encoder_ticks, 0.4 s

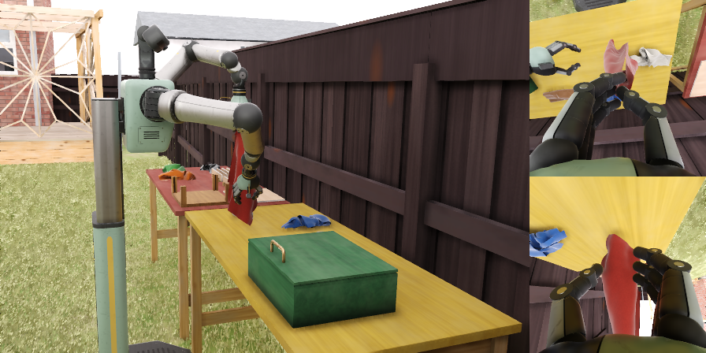R joints 86 51 -116 120 -26 -5 -21, 447 -58 171, 13 63 -77, -98 20 -1, 44, tips 0 -31 145, 23 30 146, 0 30 147, -23 30 147. L joints 137 26 -116 112 -72 37 69, 465 118 447, 0 0 -100, 23 97 0, 0, tips 0 7 145, 23 2 145, 0 -8 149, -23 0 145. Torso joints 871. Base. Camera -171 -2020 634, 33 93 -18, 94 -33 1
3021,2629,723,3411,1752,1988,1808,44,0,-31,145,23,30,146,0,30,147,-23,30,147,3610,2348,730,3324,1232,2474,2835,0,0,7,145,23,2,145,0,-8,149,-23,0,145,871,0,0,2048

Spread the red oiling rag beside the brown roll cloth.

3020,2620,717,3428,1769,1947,1842,43,0,-31,145,23,31,146,0,30,147,-23,31,147,3621,2335,707,3307,1251,2485,2998,0,0,0,142,23,2,145,0,2,145,-23,-1,145,870,0,0,2048
